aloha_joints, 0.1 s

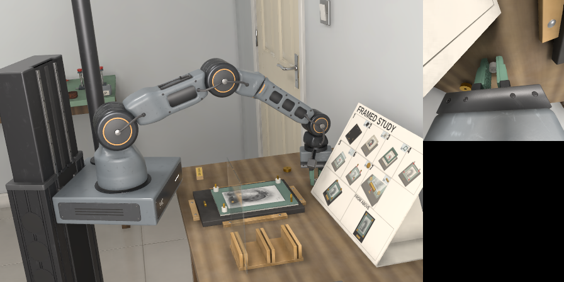R joints -26 66 61 0 53 -68, 588 262 13, 0 0 -100, -100 -8 0, 14. Torso joints 539. Base. Camera 610 -1325 711, -20 92 -33, 98 19 -8
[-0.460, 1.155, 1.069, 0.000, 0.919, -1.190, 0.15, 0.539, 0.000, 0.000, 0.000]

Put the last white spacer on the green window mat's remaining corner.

[-0.456, 1.092, 1.109, 0.000, 0.941, -1.168, 0.01, 0.539, 0.000, 0.000, 0.000]
